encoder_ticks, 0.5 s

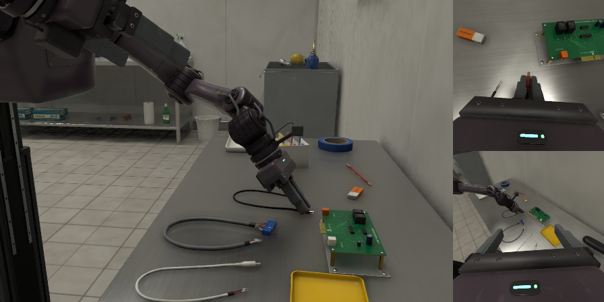R joints -37 74 66 111 -71 37 -123, 446 -347 1174, 49 71 -50, 84 -54 4, 110. L joints 46 22 -62 80 -34 -54 -93, 632 32 837, 61 -9 -79, -15 -99 0, 10. Torso joints 745. Camera 640 -813 1201, -20 94 -28, 98 20 0
1626,2890,2796,3315,1235,2473,646,110,2566,2293,1340,2954,1662,1432,986,10,745

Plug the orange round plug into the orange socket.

1626,2890,2796,3316,1234,2473,646,110,2567,2293,1358,2968,1635,1419,996,0,745
